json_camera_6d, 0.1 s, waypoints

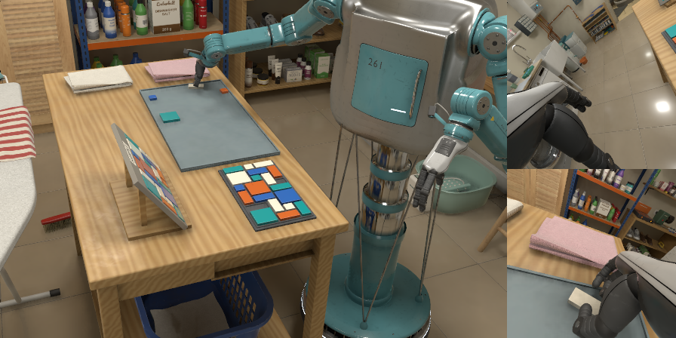R -213 -313 2169, -34 80 50, -3 -54 84, 19, tips 17 23 107, 17 71 108, 7 43 74. L 410 53 1386, -2 83 56, 62 -43 66, 96, tips 15 12 123, 21 -106 124, 4 -106 125. Base. Camera 1782, 3 -84 -54
{"right": {"position": [-0.213, -0.313, 2.169], "rotation": [-0.941, -0.269, -0.204, -0.030, -0.536, 0.844], "gripper": 0.019, "thumb": [0.017, 0.023, 0.107], "index": [0.017, 0.071, 0.108], "middle": [0.007, 0.043, 0.074]}, "left": {"position": [0.410, 0.053, 1.386], "rotation": [-0.784, -0.356, 0.508, 0.620, -0.428, 0.657], "gripper": 0.096, "thumb": [0.015, 0.012, 0.123], "index": [0.021, -0.106, 0.124], "middle": [0.004, -0.106, 0.125]}, "base": [0.000, 0.000, 0.000]}

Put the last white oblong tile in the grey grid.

{"right": {"position": [-0.212, -0.303, 2.174], "rotation": [-0.941, -0.268, -0.205, -0.030, -0.538, 0.842], "gripper": 0.019, "thumb": [0.016, 0.024, 0.107], "index": [0.017, 0.069, 0.108], "middle": [0.007, 0.043, 0.074]}, "left": {"position": [0.410, 0.053, 1.386], "rotation": [-0.784, -0.356, 0.508, 0.620, -0.428, 0.657], "gripper": 0.096, "thumb": [0.015, 0.012, 0.123], "index": [0.021, -0.106, 0.124], "middle": [0.004, -0.106, 0.125]}, "base": [0.000, 0.001, 0.000]}
